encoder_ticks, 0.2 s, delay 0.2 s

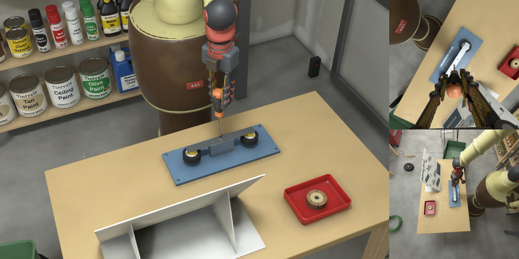R joints -1 0 37 108 0 34 50, 471 6 244, 0 0 -100, 76 65 0, 30. Torso joints 380. Base. Camera 1492 -328 1166, -70 17 -70, 28 96 -4
2040,2046,2471,3280,2048,2440,2619,30,380,0,0,2048

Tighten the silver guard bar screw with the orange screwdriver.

2040,2042,2475,3287,2050,2425,3236,21,380,0,0,2048
